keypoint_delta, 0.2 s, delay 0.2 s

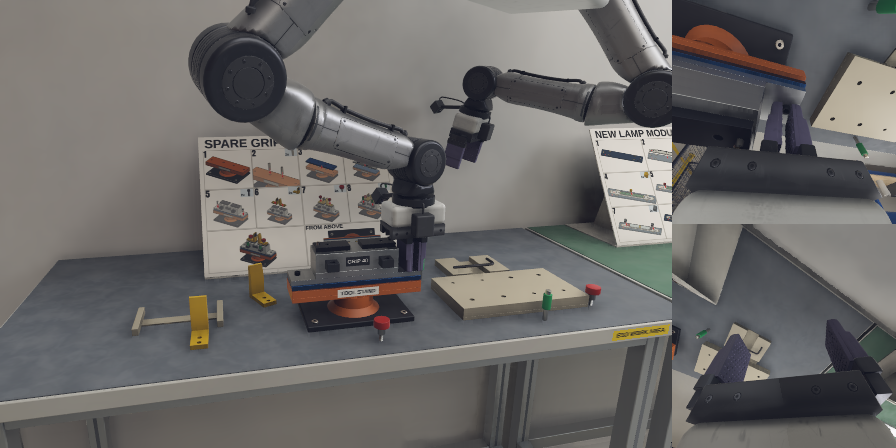R 290 182 1159, -18 97 13, 58 0 82, 94. L 128 303 805, 0 100 0, 96 0 29, 9. Base. Camera 392, 0 28 96, 100 0 0

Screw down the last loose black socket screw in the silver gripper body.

R500500499501500500501501500 L505500502506499521498499477 B500500500
